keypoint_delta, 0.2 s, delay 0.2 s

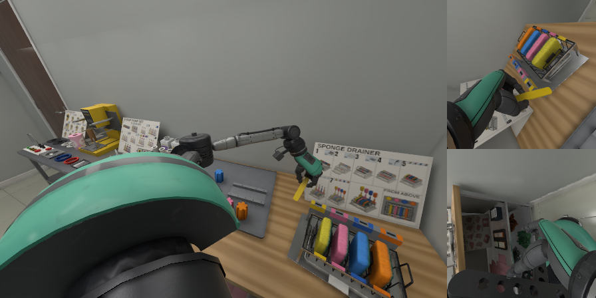R 149 720 -264, 11 9 99, 71 69 -14, 96, tips 15 -12 123, 21 106 124, 4 106 125, -13 107 122, -28 104 102. L 308 418 454, 10 97 21, -71 -8 70, 4, tips 16 -33 124, 17 -61 125, 7 -45 63, -10 -43 56, -22 -42 51. Base. Head 63 28. Camera 1421, -2 49 87, 100 4 0

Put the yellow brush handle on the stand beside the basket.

R500500500t500500500i500500500m500500500r500500500l500500500 L570504483521494511518492521t505473489i504527488m500500500r500500500l501501500 B500500500 E499500
